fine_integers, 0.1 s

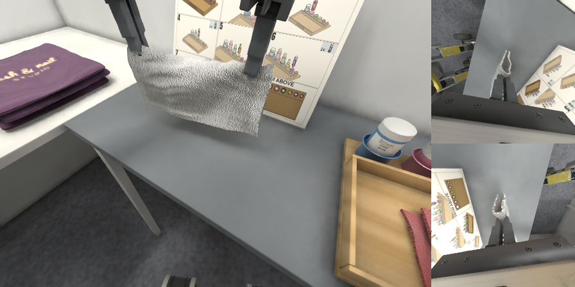R 390 -19 180, 4 13 -99, -97 26 -1, 4. L 440 168 180, -3 -12 -99, 97 -26 0, 4. Base. Head 6 47. Camera 119 8 302, 68 7 -73, 10 -100 0
39034,-1891,18007,-18455,23972,1200,397,43977,16814,18007,24255,18631,-1506,399,0,0,0,1000,8198

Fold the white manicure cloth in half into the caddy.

37316,-6126,17936,-19682,23169,1289,392,40412,13008,17984,23283,19713,-1459,398,0,-2,2,981,8191
